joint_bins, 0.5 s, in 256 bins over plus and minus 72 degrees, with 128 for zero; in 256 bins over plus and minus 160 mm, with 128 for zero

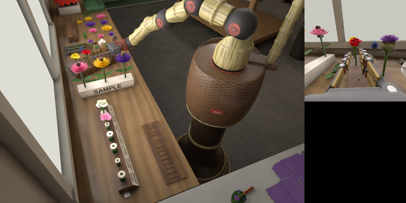R joints 115 83 34 20 101 80 42, -62 -828 963, 77 -63 0, -63 -77 0, 28. Torso joints 418. Base. Camera 936 -107 1772, -65 -21 -73, -30 95 0

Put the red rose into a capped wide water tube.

125 131 124 126 130 125 130 33 128 128 128 128
